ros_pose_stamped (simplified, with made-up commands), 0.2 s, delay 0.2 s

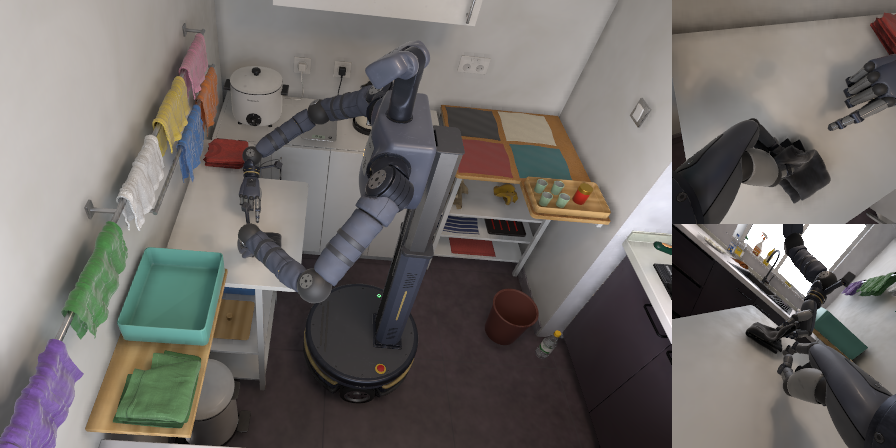R 498 -76 29, -3 37 -93, -10 92 38, 0, tips 32 78 94, 29 110 121, 5 40 64, -10 38 59, -22 37 55. L 452 80 45, -51 -55 -66, -82 8 57, 0, tips 15 -39 125, 16 -55 127, 6 -45 63, -10 -43 56, -22 -42 51. Base. Camera 257 1202 1370, -4 -69 -73, -99 -4 9
right_pose: {position: {x: 0.4983, y: -0.0761, z: 0.0287}, orientation: {x: 0.052, y: -0.980, z: -0.191, w: 0.007}}
right_gripper: {position: 0.0000}
right_thumb: {thumb_x: 0.0323, thumb_y: 0.0781, thumb_z: 0.0944}
right_index: {index_x: 0.0293, index_y: 0.1101, index_z: 0.1212}
right_middle: {middle_x: 0.0053, middle_y: 0.0398, middle_z: 0.0640}
right_ring: {ring_x: -0.0097, ring_y: 0.0375, ring_z: 0.0589}
right_little: {little_x: -0.0217, little_y: 0.0373, little_z: 0.0550}
left_pose: {position: {x: 0.4519, y: 0.0799, z: 0.0453}, orientation: {x: 0.679, y: -0.609, z: -0.009, w: 0.410}}
left_gripper: {position: 0.0000}
left_thumb: {thumb_x: 0.0146, thumb_y: -0.0386, thumb_z: 0.1252}
left_index: {index_x: 0.0160, index_y: -0.0553, index_z: 0.1266}
left_middle: {middle_x: 0.0065, middle_y: -0.0450, middle_z: 0.0629}
left_ring: {ring_x: -0.0097, ring_y: -0.0429, ring_z: 0.0558}
left_little: {little_x: -0.0218, little_y: -0.0419, little_z: 0.0510}
base: {forward: 0.0000, left: 0.0000, turn_left: 0.000}

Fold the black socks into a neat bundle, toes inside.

right_pose: {position: {x: 0.4983, y: -0.0760, z: 0.0287}, orientation: {x: 0.052, y: -0.980, z: -0.191, w: 0.007}}
right_thumb: {thumb_x: 0.0322, thumb_y: 0.0781, thumb_z: 0.0944}
right_index: {index_x: 0.0292, index_y: 0.1101, index_z: 0.1212}
right_middle: {middle_x: 0.0053, middle_y: 0.0398, middle_z: 0.0639}
right_ring: {ring_x: -0.0097, ring_y: 0.0375, ring_z: 0.0588}
right_little: {little_x: -0.0218, little_y: 0.0370, little_z: 0.0551}
left_pose: {position: {x: 0.4547, y: 0.0794, z: 0.0470}, orientation: {x: 0.679, y: -0.617, z: 0.002, w: 0.398}}
left_gripper: {position: 0.0006}
left_thumb: {thumb_x: 0.0176, thumb_y: -0.0576, thumb_z: 0.1172}
left_index: {index_x: 0.0200, index_y: -0.0343, index_z: 0.1176}
left_middle: {middle_x: 0.0065, middle_y: -0.0440, middle_z: 0.0649}
left_ring: {ring_x: -0.0106, ring_y: -0.0419, ring_z: 0.0578}
left_little: {little_x: -0.0218, little_y: -0.0409, little_z: 0.0520}
